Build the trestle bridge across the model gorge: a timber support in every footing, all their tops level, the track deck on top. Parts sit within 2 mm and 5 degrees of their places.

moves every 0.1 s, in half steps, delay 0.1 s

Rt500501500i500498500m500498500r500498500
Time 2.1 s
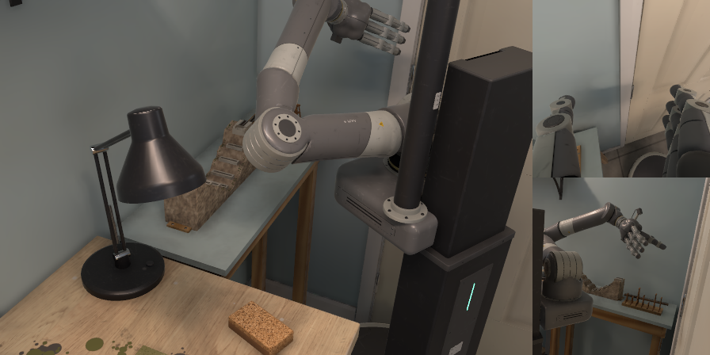C531 R573614628560543568574504432152t500408676i530590678m500590678r470590678e509628495

Rt500492495i500499499m500499499r500499499
Rt500507503i500490503m500485505r500485505
Rt500523508i500489503m500485504r500485504
Rt500522508i500488503m500485504r500485504
Rt500523507i500492501m500485503r500485503
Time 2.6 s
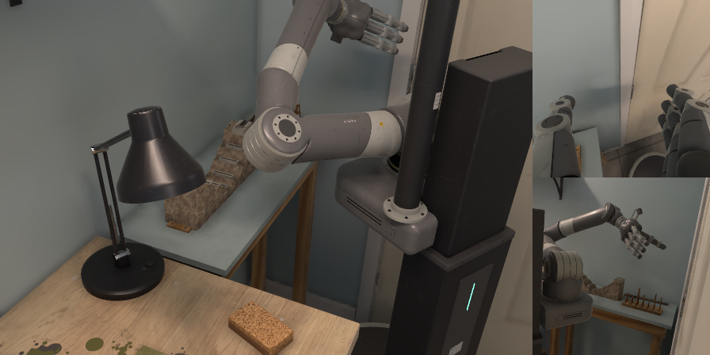C531 R573614628560543568574504432135t500418680i530580681m500576682r470576682e509628495

Rt500523505i500493501m500485503r500485503
Rt500522504i500494501m500485502r500485502
Rt500517502i500494500m500485501r500485501
Rt500512501i500495500m500485501r500485501
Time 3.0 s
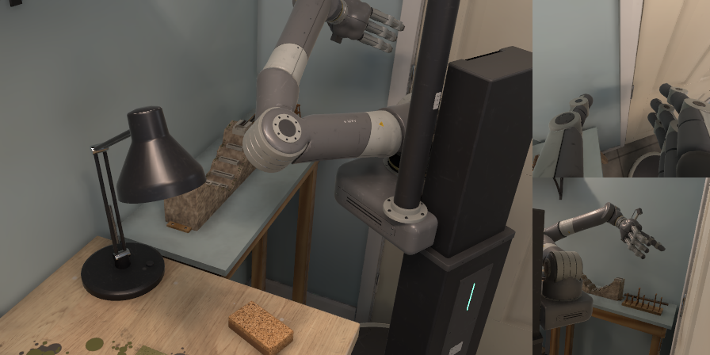C531 R573614628560543568574504432093t500442686i530572682m500559685r470559685e509628495

Rt500509500i500495500m500485500r500485500
Rt500508499i500495499m500485499r500485499
Rt500507499m500485499r500485499
Rt500508498i500495499m500485498r500485498
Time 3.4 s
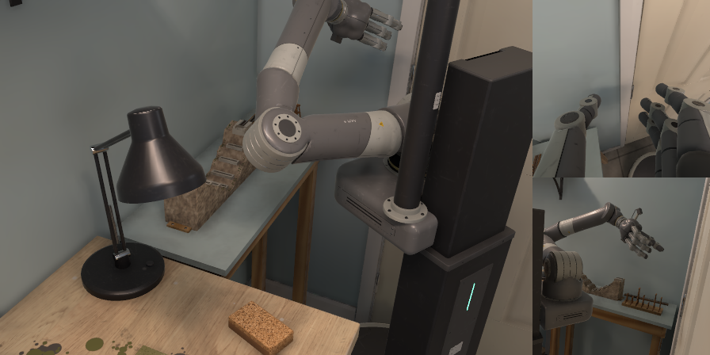C531 R573614628560543568574504432064t500453686i530564681m500541685r470541685e509628495

Rt500509498i500495500m500485498r500485498 B498500505
Rt500509497i500494499m500485497r500485497 B493500516
Rt500509497i500495499m500488497r500486496 B486500532
Rt500509497i500496499m500492497r500486496 B480499547
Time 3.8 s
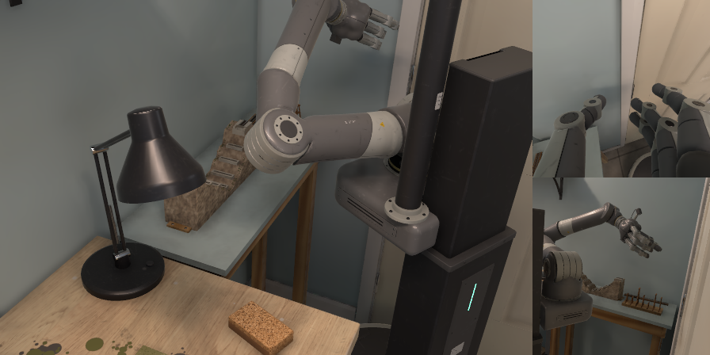C531 R571614625558543569576504435036t500463683i530558680m500523682r470523682e513628488

R500498496t500509496i500496499m500494497r500486495 B475499559
Rt500509496i500496499r500486495 B472498565
R500500500t500509495i500496498r500487494 B470498569
Ri500497499r500487494 B470498567
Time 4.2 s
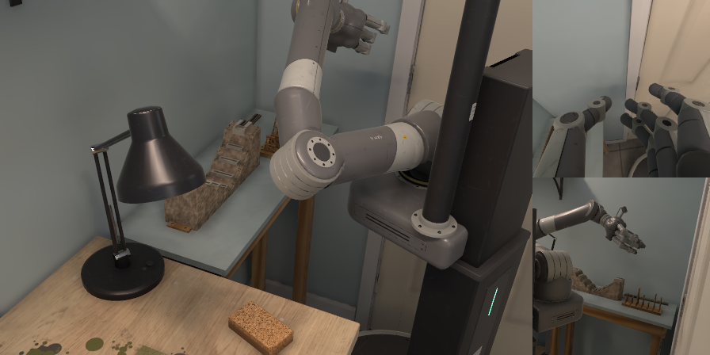C531 R561614609544543579586504450018t500474679i530553679m500516679r470506676e531628462

Rr500487493 B472498562
Rt500502499r500488493 B476499554
Rr500488492 B482499542
Rr500489492 B488499529
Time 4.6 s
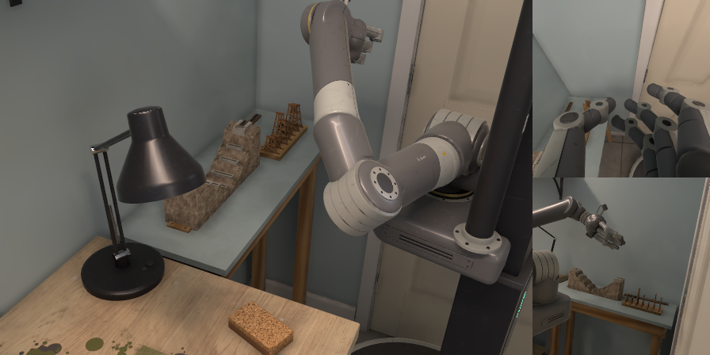C531 R555613591529543586594504466013t500479676i530551678m500515679r470491668e550628443

R500502504r500492493 B494500514
Rr500495495
Rr500497495
Rr500497496
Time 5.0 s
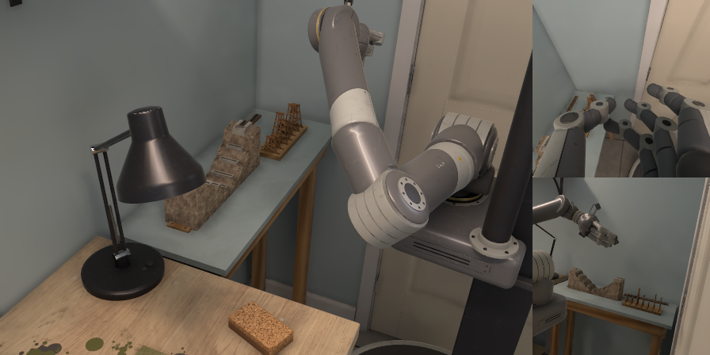C531 R554614587525543587595504470013t500479676i530551678m500515679r470481660e553628441

Rr500498496
Rr500498496
Rr500498496
Rr500498496
Rr500498496
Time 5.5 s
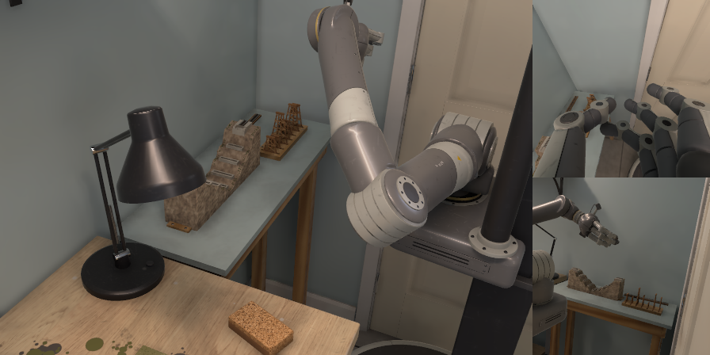C531 R554614587525543587595504470013t500479676i530551678m500515679r470477652e553628441

Rr500499496
Rr500499496
Rr500499496
R500502502498498498500r500499496
R498506506494498496500r500499496e494488506
R496508508490496495500r500499496
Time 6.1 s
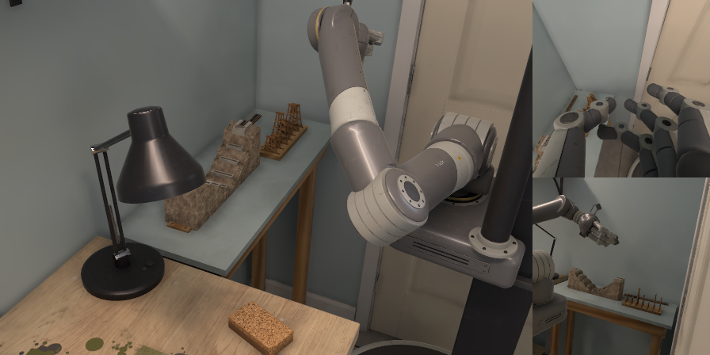C531 R554614588525545586596502471013t500479676i530551678m500515679r470475645e552626441

R495512512488494493500r500499496e491474512
R495514512486492491500r500499496e485474519
R493516514481490489500r500499496e485468519
R491518518477488489500r500500496e487454521
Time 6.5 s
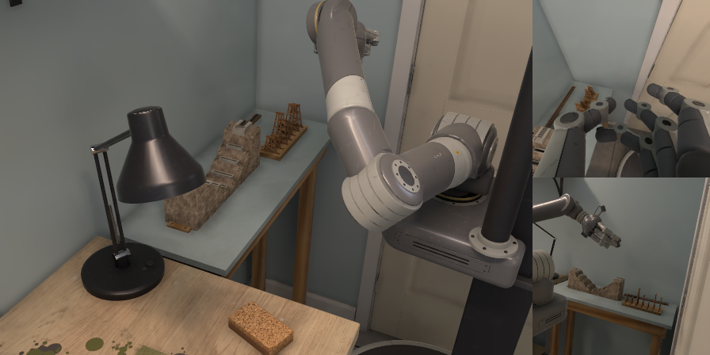C531 R552618590524553582597492477013t500479676i530551678m500515679r470474640e550620445

R491518520475484489500r500500496e485450527
R489520521475482489500r500500496e487448529
R487520521473480489500r500500496e488444533
R487518521473476489500r500500496e490440539
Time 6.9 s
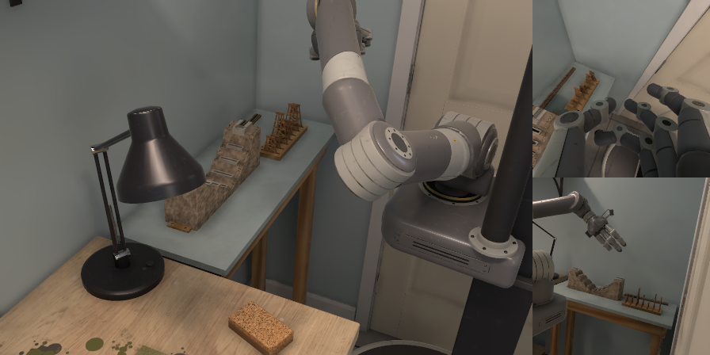C531 R550622595519566573598481492013t500479676i530551678m500515679r470474635e546608451

R485518523472472491500r500500496e492436542
R485518523472472491500r500500496e492436546
R485514525474470493500r500500496e495436550
R483510523476466497500r500500496e503436550
